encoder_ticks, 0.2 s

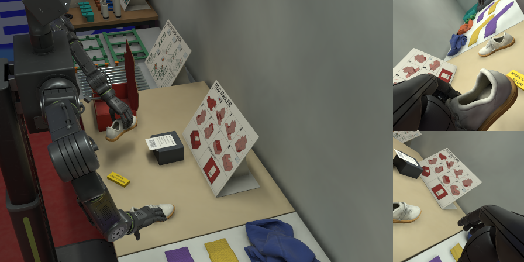R joints -3 107 -73 118 -108 -39 172, 268 -396 172, 27 15 -95, 83 47 31, 80, tips 13 -7 104, 17 86 105, 3 86 105, -10 86 102, -23 85 87. L joints 28 78 -82 138 10 -26 40, 290 164 159, 9 -12 -99, -61 78 -15, 39, tips 13 -12 105, 17 -61 105, 3 -65 105, -10 -66 102, -23 -60 92. Torso joints 872. Base. Camera 78 -1306 1241, 28 75 -60, 95 -32 4
2009,3264,1220,3394,819,1602,4008,80,13,-7,104,17,86,105,3,86,105,-10,86,102,-23,85,87,2371,2939,1116,3619,2165,1755,2506,39,13,-12,105,17,-61,105,3,-65,105,-10,-66,102,-23,-60,92,872,0,0,2048

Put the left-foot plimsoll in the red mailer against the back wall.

2009,3264,1220,3394,819,1603,4007,80,13,-7,104,17,85,105,3,85,105,-10,86,102,-23,85,87,2266,3080,1168,3610,1887,1824,2840,24,14,-41,97,17,-43,101,3,-57,103,-10,-64,101,-23,-60,92,872,0,0,2048
